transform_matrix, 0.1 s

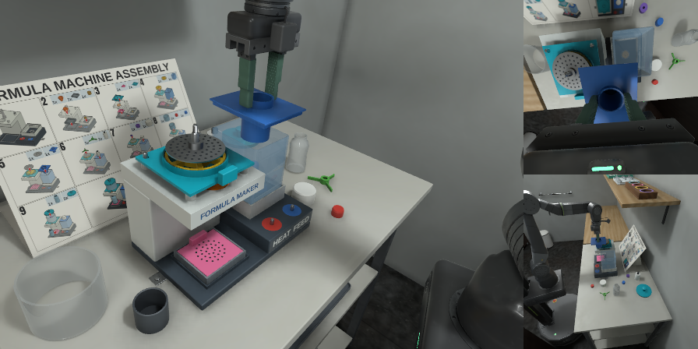R 525 32 313, 0 0 -100, -26 -97 0, 48. Base. Camera 286 524 516, 34 -77 -54, -88 -46 9
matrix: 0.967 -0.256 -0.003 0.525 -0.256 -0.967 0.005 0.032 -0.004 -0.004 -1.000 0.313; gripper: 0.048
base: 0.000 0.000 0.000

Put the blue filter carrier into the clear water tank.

matrix: 0.969 -0.247 0.000 0.553 -0.247 -0.969 -0.005 -0.013 0.001 0.005 -1.000 0.306; gripper: 0.037
